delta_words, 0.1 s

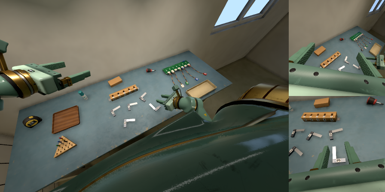R 105 530 322, -57 61 55, 68 -1 73, 40. L -255 238 268, 36 41 84, 92 0 -39, 110. Camera 656, 0 84 54, 100 0 0

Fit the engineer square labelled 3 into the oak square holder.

R left 19 down 38 near 11 tipnear 1 cw 3 tipright 1 L right 0
